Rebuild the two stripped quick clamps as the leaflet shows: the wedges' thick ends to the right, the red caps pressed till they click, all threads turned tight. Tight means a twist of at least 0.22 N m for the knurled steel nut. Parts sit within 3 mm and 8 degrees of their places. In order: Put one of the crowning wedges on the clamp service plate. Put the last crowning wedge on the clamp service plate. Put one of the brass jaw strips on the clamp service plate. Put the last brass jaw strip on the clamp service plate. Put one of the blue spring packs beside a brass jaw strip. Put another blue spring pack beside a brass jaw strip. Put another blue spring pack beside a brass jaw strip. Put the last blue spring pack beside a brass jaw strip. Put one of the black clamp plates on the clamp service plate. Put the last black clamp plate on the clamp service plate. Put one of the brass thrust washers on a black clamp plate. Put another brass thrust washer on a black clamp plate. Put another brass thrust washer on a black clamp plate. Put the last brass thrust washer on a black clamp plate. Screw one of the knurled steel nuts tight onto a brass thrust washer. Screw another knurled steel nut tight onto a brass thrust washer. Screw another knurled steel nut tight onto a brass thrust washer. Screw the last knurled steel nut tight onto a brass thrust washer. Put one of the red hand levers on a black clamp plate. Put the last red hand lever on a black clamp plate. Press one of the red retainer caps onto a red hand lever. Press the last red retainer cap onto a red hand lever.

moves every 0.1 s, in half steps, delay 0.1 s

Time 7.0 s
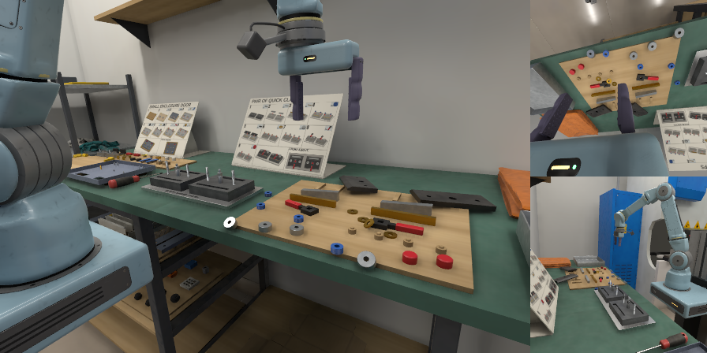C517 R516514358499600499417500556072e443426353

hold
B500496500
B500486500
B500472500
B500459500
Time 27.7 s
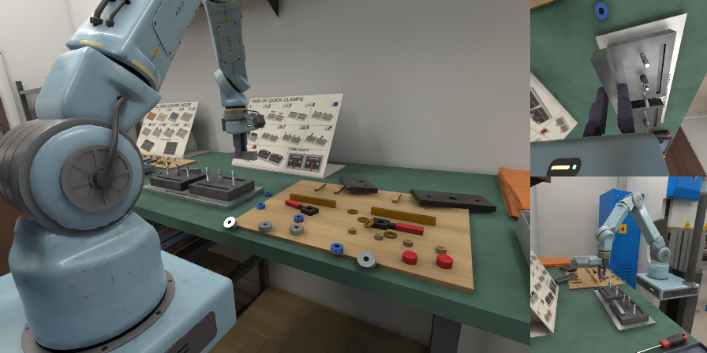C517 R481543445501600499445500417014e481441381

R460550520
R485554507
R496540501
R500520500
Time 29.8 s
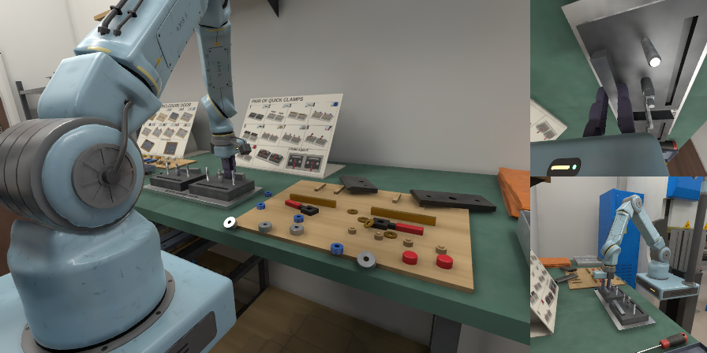C517 R473560448502600506444506417014e477448391

R500504502492500501500
R502502502
hold
R500500500
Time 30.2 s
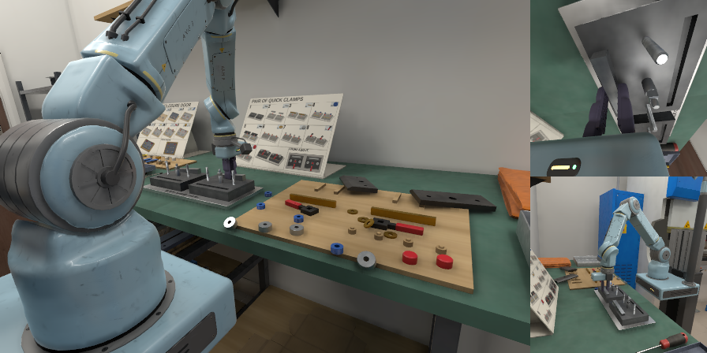C517 R473561448501600500444500417014e480451393

hold
hold
R500502500500500500510
R500502500500500500508
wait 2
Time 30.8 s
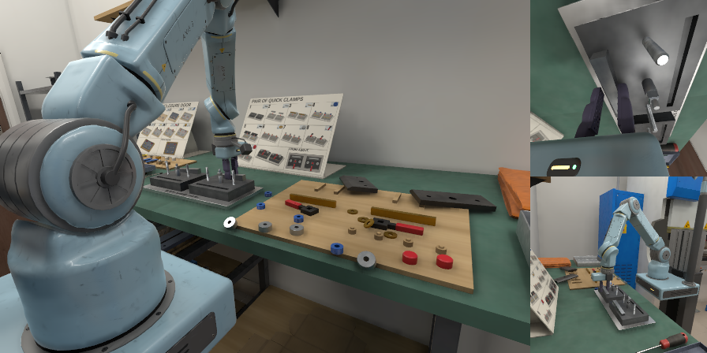C517 R473561448501600500444500417022e480451393

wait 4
R498486500
R498468498
R503444494
R512428492500500500495
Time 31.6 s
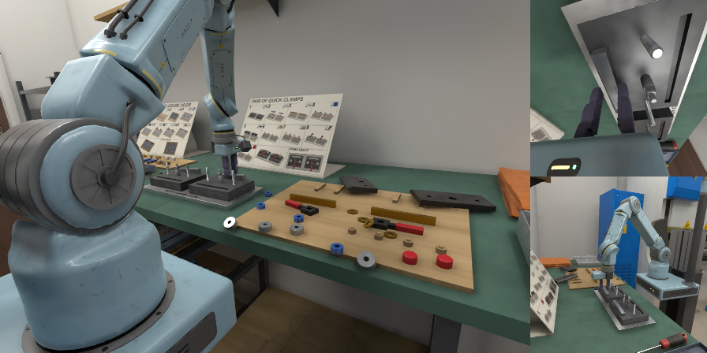C517 R473558448501600500444500417022e479449391

R537438474
R562464456
R579486444
R581496443
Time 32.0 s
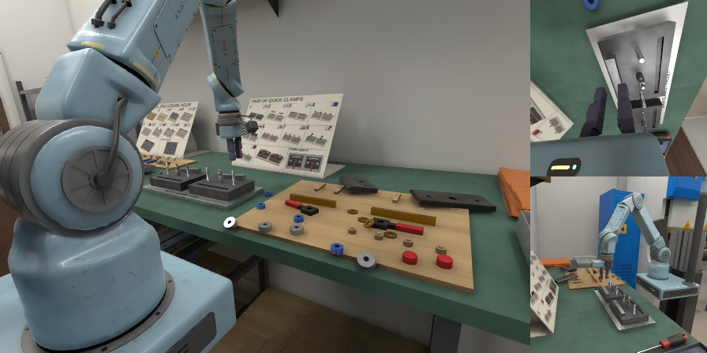C517 R481546442501600500444501417017e481441381

R583500439
R587500440
R585500440500498502500
R583500439
